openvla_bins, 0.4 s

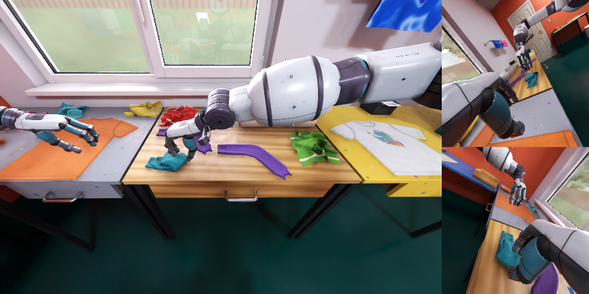R -148 26 555, -15 70 70, -92 -35 15, 37, tips 22 28 153, 29 85 155, 6 87 154. L -525 -7 564, 36 62 70, -89 45 6, 50, tips 21 -23 154, 30 -93 155, 5 -93 155. Base. Head 0 42. Camera 1221, 0 -74 -67

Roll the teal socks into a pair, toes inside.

127 135 135 128 129 127 78 128 125 129 128 132 128 127 129 128 128 128 128 128 128 128 107 128 128 128 128 128 128 128 128 128 128 128 128 128 128
